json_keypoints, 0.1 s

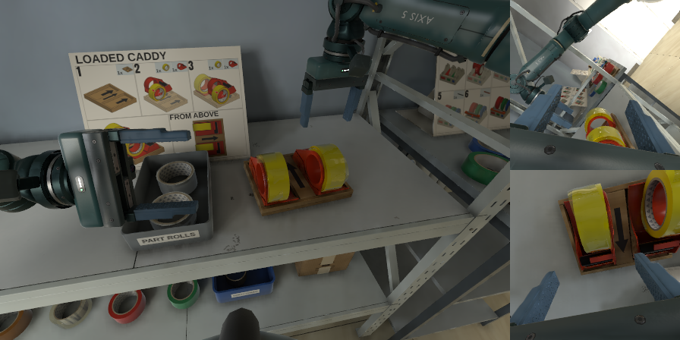R 565 -183 173, 1 0 -100, -22 98 0, 94. L 333 72 225, 2 -100 0, -41 -1 -91, 80. Base. Head -3 40. Camera 114 -4 411, 76 -4 -64, -5 -100 0
{"right": {"points": [563.3, -183.8, 293.1, 577.4, -239.1, 173.0, 552.2, -127.5, 173.2]}, "left": {"points": [330.4, 191.9, 224.2, 312.2, 71.3, 179.2, 353.5, 72.5, 270.3]}, "base": [0.0, 0.0, 0.000], "head": [-0.051, 0.700]}

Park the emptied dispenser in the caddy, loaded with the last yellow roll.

{"right": {"points": [541.8, -186.8, 304.4, 555.4, -242.1, 184.3, 530.2, -130.5, 184.6]}, "left": {"points": [330.2, 191.8, 224.0, 312.2, 71.1, 179.1, 353.4, 72.6, 270.3]}, "base": [-0.1, 0.0, 0.000], "head": [-0.049, 0.699]}
